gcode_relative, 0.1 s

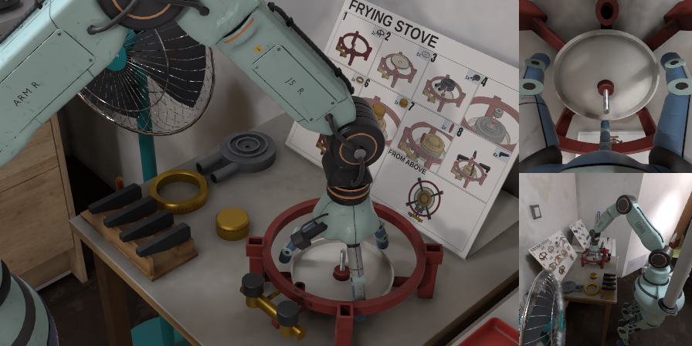R 492 -139 45, 1 1 -100, 25 97 1, 142, tips 0 -88 143, 77 44 143, -76 44 143. Base. Camera 4 -892 909, 34 72 -61, 90 -43 -1

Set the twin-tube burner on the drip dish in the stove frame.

G91 G1 X0.0 Y0.0 Z7.0
